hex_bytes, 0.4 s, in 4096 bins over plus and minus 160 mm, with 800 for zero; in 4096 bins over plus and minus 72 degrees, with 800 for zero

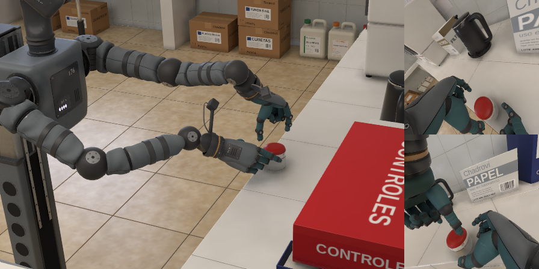R 123 898 1581, 58 54 61, 74 -3 -67, 54, tips 15 0 124, 15 94 125, 6 43 75, -10 40 66, -21 39 60. L 154 846 1615, 1 100 0, -86 1 -51, 51, tips 15 -2 124, 15 -91 125, 6 -44 75, -10 -40 66, -22 -39 60. Camera 952, -2 46 89, 100 5 0

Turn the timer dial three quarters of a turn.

7DF8039C08008008007C38018148018007EC8008008007F280E7FF8028078057FB7F77F98CA7F28077FE785800800800800800800800800800800800800800800800
